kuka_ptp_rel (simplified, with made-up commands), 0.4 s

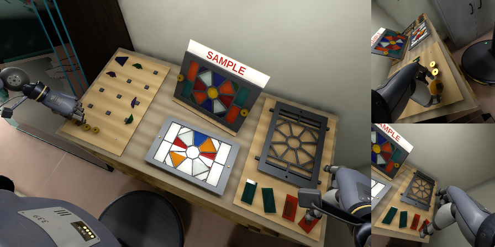R joints 11 107 -1 119 91 -59 32, 460 -402 249, 0 0 -100, 100 0 0, 72, tips 15 -12 123, 15 106 124, 6 44 74, -10 40 66, -21 39 60. L joints 85 102 -107 123 115 -52 -68, 315 354 33, 0 0 -100, -30 95 0, 29, tips 15 -16 124, 15 -77 125, 6 -44 74, -10 -40 66, -21 -39 59. Torso joints 671. Base. Camera 270 -194 708, 34 25 -91, 54 -84 -3

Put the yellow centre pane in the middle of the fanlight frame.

R: PTP_REL {A1 0.03, A2 0.01, A3 0.02, A4 -0.03, A5 0.06, A6 -0.04, A7 -0.04}
R: GRIP(71.7)
L: PTP_REL {A1 0.82, A2 0.08, A3 -0.61, A4 0.04, A5 -0.16, A6 -0.23, A7 0.16}
L: GRIP(23.1)
L: SET_thumb({thumb_x -0.1, thumb_y -5.1, thumb_z 0.0})
L: SET_index({index_x 0.0, index_y 4.7, index_z 0.0})
